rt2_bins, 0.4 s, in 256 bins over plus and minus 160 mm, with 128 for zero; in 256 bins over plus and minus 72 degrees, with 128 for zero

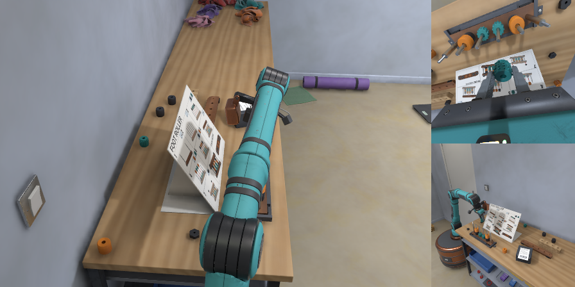R 227 -745 1067, 26 6 -96, -24 97 0, 38. Base. Camera -80 284 1824, 31 -75 -58, -92 -38 0

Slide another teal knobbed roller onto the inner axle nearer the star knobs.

0 107 125 116 128 128 132 189 128 128 128
